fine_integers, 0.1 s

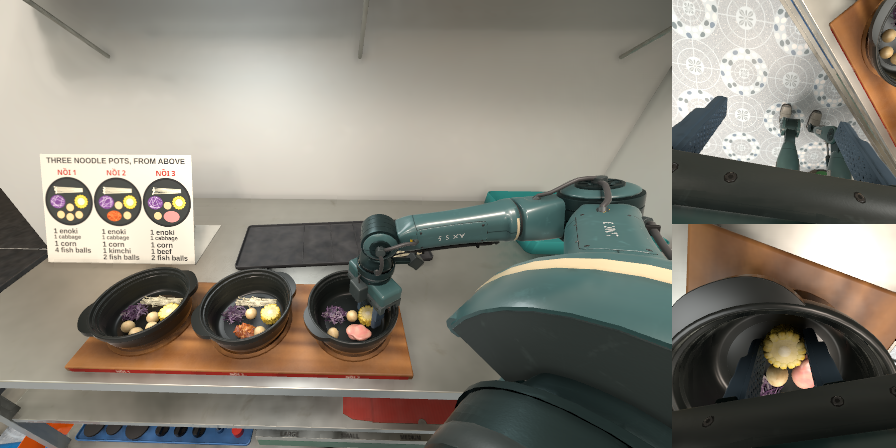R 337 -332 41, 2 0 -100, -99 14 -1, 39. L 508 259 242, 0 0 -100, 0 -100 0, 110. Base. Head -38 35. Camera 98 -54 525, 65 -51 -57, -62 -79 0
33708,-33150,4106,-20479,23649,-127,3876,50763,25942,24221,31412,1,8,11000,0,0,0,-6649,6094

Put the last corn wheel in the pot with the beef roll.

33708,-33150,3906,-20480,23649,-127,5376,50774,25932,24197,31416,0,-1,11000,-1,1,0,-6645,6095
